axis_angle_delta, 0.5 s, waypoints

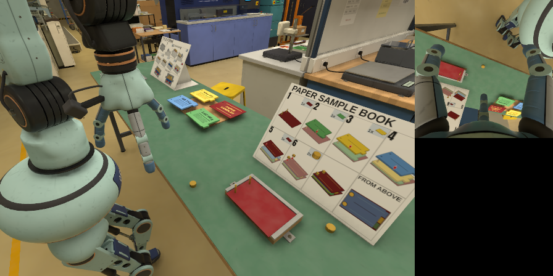R 168 -254 279, 0 0 -100, 0 100 0, 142, tips 0 -82 147, 71 41 147, -71 41 147. Base. Camera 137 -624 527, 37 73 -58, 88 -47 -2

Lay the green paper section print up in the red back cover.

position: -0.1 0.0 0.0
base: 7.4 0.0 0.0
